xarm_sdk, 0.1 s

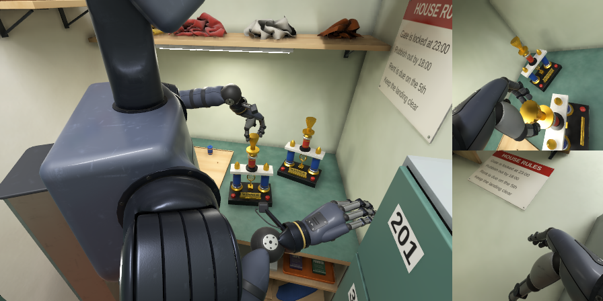R 468 -83 1138, 84 -2 -54, 54 -2 84, 96, tips 15 -12 123, 21 106 124, 4 106 125, -13 107 122, -28 104 102. L 423 403 1123, 0 -1 -100, -95 -32 0, 47, tips 15 -16 125, 24 -78 125, 6 -78 125, -10 -40 65, -22 -40 58. Base. Camera 78 -360 1602, 24 80 -55, 96 -29 -1
right.set_servo_cartesian([467.8, -82.6, 1138.0, 122.4, 0.0, 88.4])
right.set_gripper_position(850)
right.move_thumb(15.0, -12.1, 123.0)
right.move_index(21.1, 105.7, 124.2)
right.move_middle(4.0, 106.4, 125.3)
right.move_ring(-12.5, 106.7, 121.6)
right.move_little(-28.2, 104.4, 102.2)
left.set_servo_cartesian([423.2, 403.5, 1123.2, 179.9, -0.6, -71.2])
left.set_gripper_position(415)
left.move_thumb(15.4, -15.7, 124.8)
left.move_index(24.0, -77.6, 125.5)
left.move_middle(6.3, -77.5, 125.3)
left.move_ring(-10.2, -40.2, 65.4)
left.move_little(-21.9, -39.7, 58.2)
base.move(0.0, 0.0, 0.0)

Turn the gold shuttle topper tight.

right.set_servo_cartesian([468.5, -83.0, 1137.6, 122.4, 0.0, 88.4])
right.move_thumb(14.9, -12.0, 123.1)
right.move_index(21.1, 105.6, 124.3)
right.move_middle(3.9, 106.3, 125.3)
right.move_ring(-12.6, 106.7, 121.6)
right.move_little(-28.2, 104.3, 102.2)
left.set_servo_cartesian([423.0, 404.7, 1123.0, 179.6, 0.0, -50.2])
left.move_thumb(15.2, -15.5, 124.8)
left.move_index(24.0, -77.7, 125.5)
left.move_middle(6.2, -77.8, 125.3)
left.move_ring(-10.3, -40.6, 65.7)
left.move_little(-20.9, -39.7, 59.2)
